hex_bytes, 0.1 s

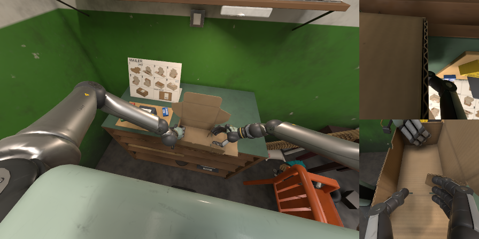R 220 675 341, -73 66 15, 18 -3 98, 49, tips 0 -31 144, 23 35 146, 0 35 146, -23 35 146. L -12 698 415, 17 74 65, -97 0 25, 3, tips 0 8 143, 23 -13 145, 0 -13 146, -23 -12 146. Base. Head 11 54. Camera 1532, 0 81 58, 100 0 0

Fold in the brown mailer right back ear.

8858488937047F58E5892800800800800800800800800800800800800800800800800800800FFF800800800800800800800800800800800800800800800800800
